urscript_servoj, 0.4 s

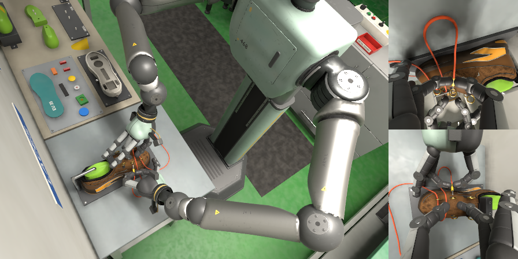R joints 70 26 -80 108 -70 -37 154, 544 13 936, 41 29 -86, 90 1 43, 13, tips 0 -16 145, 23 95 135, 0 15 147, -23 95 135. L joints 79 44 -116 94 -8 18 -53, 565 53 883, 17 -80 -57, 93 -6 36, 0, tips 0 11 129, 23 -85 142, 0 -8 130, -23 -85 141. Torso joints 778. Base. Camera 713 323 1779, -41 -30 -86, -82 54 20
servoj([1.2146, 0.4613, -1.3963, 1.8841, -1.2215, -0.6393, 2.6849]) # right
rq_move(229) # right
set_thumb([0.000, -0.016, 0.145]) # right
set_index([0.023, 0.095, 0.135]) # right
set_middle([0.000, 0.015, 0.147]) # right
set_ring([-0.023, 0.095, 0.135]) # right
servoj([1.3795, 0.7760, -2.0328, 1.6335, -0.1386, 0.3102, -0.9166]) # left
rq_move(254) # left
set_thumb([0.000, 0.011, 0.129]) # left
set_index([0.023, -0.085, 0.142]) # left
set_middle([0.000, -0.008, 0.130]) # left
set_ring([-0.023, -0.085, 0.141]) # left
set_torso([0.778])
set_base([0.000, 0.000, 0.0000])

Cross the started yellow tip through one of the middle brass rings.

servoj([1.2139, 0.4666, -1.3945, 1.8870, -1.2198, -0.6379, 2.6819]) # right
rq_move(228) # right
set_index([0.023, 0.099, 0.132]) # right
set_ring([-0.023, 0.099, 0.132]) # right
servoj([1.3786, 0.7732, -2.0313, 1.6332, -0.1383, 0.3076, -0.9153]) # left
rq_move(255) # left
set_thumb([0.000, 0.007, 0.127]) # left
set_middle([0.000, -0.003, 0.128]) # left
set_base([0.000, 0.000, -0.0002])
